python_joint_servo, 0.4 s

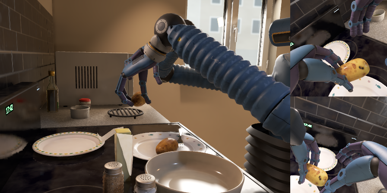R joints 105 25 -69 108 -129 94 -80, 752 66 216, 29 37 -88, 93 -32 17, 88, tips 15 -10 141, 23 93 142, 6 93 142, -10 94 137. L joints 93 40 -55 99 80 -85 46, 783 136 155, -15 -29 -95, -96 27 7, 41, tips 14 -15 145, 24 -73 143, 6 -70 143, -11 -64 138. Torso joints 226. Camera 936 889 287, -22 -96 -16, -98 22 2
right.servo_j([1.837, 0.439, -1.201, 1.886, -2.245, 1.641, -1.390])
right.gripper.move(0.088)
right.move_thumb(0.015, -0.010, 0.141)
right.move_index(0.023, 0.093, 0.142)
right.move_middle(0.006, 0.093, 0.142)
right.move_ring(-0.010, 0.094, 0.137)
left.servo_j([1.620, 0.702, -0.967, 1.721, 1.390, -1.482, 0.794])
left.gripper.move(0.041)
left.move_thumb(0.014, -0.015, 0.145)
left.move_index(0.024, -0.073, 0.143)
left.move_middle(0.006, -0.070, 0.143)
left.move_ring(-0.011, -0.064, 0.138)
torso.move(0.226)

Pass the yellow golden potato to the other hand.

right.servo_j([1.837, 0.436, -1.202, 1.885, -2.248, 1.639, -1.388])
right.move_thumb(0.015, -0.009, 0.141)
right.move_middle(0.006, 0.092, 0.142)
right.move_ring(-0.010, 0.093, 0.137)
left.servo_j([1.621, 0.701, -0.966, 1.718, 1.387, -1.479, 0.791])
left.gripper.move(0.026)
left.move_thumb(0.018, -0.045, 0.144)
left.move_index(0.021, -0.050, 0.135)
left.move_middle(0.006, -0.056, 0.138)
left.move_ring(-0.010, -0.063, 0.138)
